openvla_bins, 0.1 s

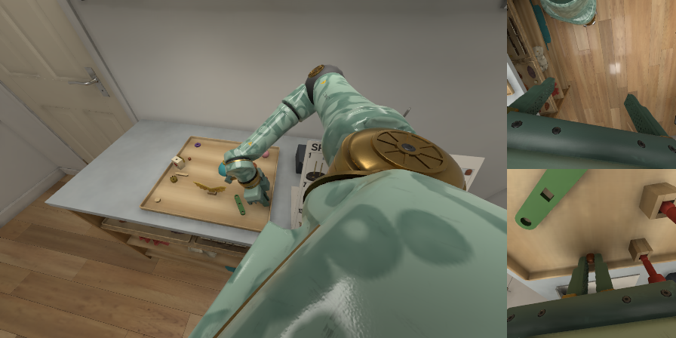R 44 116 609, 41 64 65, 10 -74 67, 12. L -383 249 79, 0 67 74, -57 61 -55, 110. Base. Head -55 48. Camera 551, 0 -67 -74

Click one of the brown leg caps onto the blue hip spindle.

128 124 123 128 128 128 1 128 128 128 128 128 128 255 128 128 128 128 128
